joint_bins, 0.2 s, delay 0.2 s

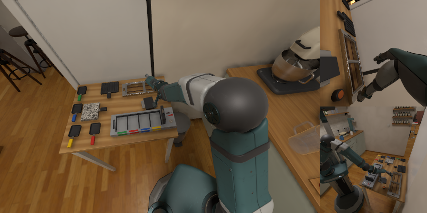R joints -55 32 108 -23 -31, 437 538 121, 52 21 -83, 14 93 33, 96, tips 15 -13 123, 22 106 124, 4 106 125. Torso joints 639. Base. Head 33 56. Camera 1 211 698, 47 30 -83, 54 -84 0

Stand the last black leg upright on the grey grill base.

128 128 128 128 128 255 128 128 128 128 128 128 128 128 128 128 140 128 134 128 128
